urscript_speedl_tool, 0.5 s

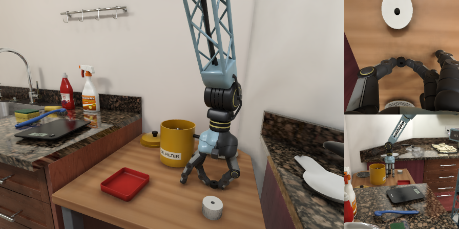R 145 342 488, 0 100 0, -92 0 38, 21, tips 0 -24 176, 30 94 176, 0 20 178, -30 95 176. Camera 368, 1 25 97, 100 -3 0

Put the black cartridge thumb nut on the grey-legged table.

speedl(in_tool([0.000, 0.000, 0.004, 0.00, 0.00, 0.00]), a=5)
rq_move(244)
set_thumb([0.000, -0.003, 0.000])
set_index([0.000, 0.000, 0.000])
set_middle([0.000, 0.003, 0.001])
set_ring([0.000, 0.000, 0.000])
